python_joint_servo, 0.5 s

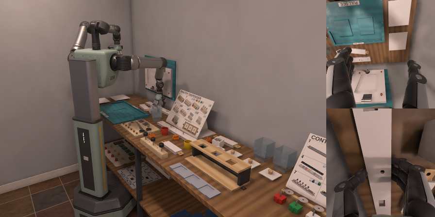R joints 87 30 -125 73 -54 8 -13, 589 -266 839, -1 1 -100, -86 51 1, 48, tips 0 -37 144, 23 28 146, 0 28 146, -23 29 146. L joints 141 17 -134 82 -75 51 13, 577 186 1285, -1 0 -100, 64 77 -1, 126, tips 0 76 145, 23 -74 147, 0 -74 147, -23 -74 147. Torso joints 828. Base. Camera -1479 -1315 1619, 85 42 -32, 44 -90 0
right.servo_j([1.522, 0.524, -2.181, 1.270, -0.946, 0.145, -0.232])
right.gripper.move(0.048)
right.move_thumb(0.000, -0.037, 0.144)
right.move_index(0.023, 0.028, 0.146)
right.move_middle(0.000, 0.028, 0.146)
right.move_ring(-0.023, 0.029, 0.146)
left.servo_j([2.463, 0.304, -2.338, 1.437, -1.306, 0.890, 0.221])
left.gripper.move(0.126)
left.move_thumb(0.000, 0.076, 0.145)
left.move_index(0.023, -0.074, 0.147)
left.move_middle(0.000, -0.074, 0.147)
left.move_ring(-0.023, -0.074, 0.147)
torso.move(0.828)
base.move(0.000, 0.000, 0.000)

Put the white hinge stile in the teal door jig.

right.servo_j([1.573, 0.562, -2.160, 1.369, -0.989, 0.123, -0.196])
right.gripper.move(0.032)
right.move_thumb(0.000, 0.010, 0.122)
right.move_index(0.023, 0.000, 0.136)
right.move_middle(0.000, 0.000, 0.136)
right.move_ring(-0.023, 0.001, 0.136)
left.servo_j([2.464, 0.306, -2.337, 1.440, -1.306, 0.889, 0.223])
